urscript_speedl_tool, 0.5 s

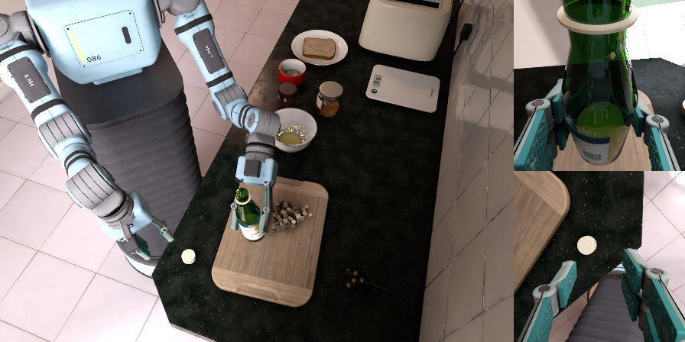R -218 780 378, 26 97 3, -88 25 -41, 46. L -17 783 421, -14 44 -89, -95 18 24, 52. Camera 915, 0 81 59, 100 0 0

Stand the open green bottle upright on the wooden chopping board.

speedl(in_tool([0.000, 0.000, 0.000, 0.00, 0.00, 0.00]), a=5) # right
rq_move(157) # right
speedl(in_tool([-0.051, 0.047, 0.073, 0.10, -0.03, -0.41]), a=5) # left
rq_move(166) # left
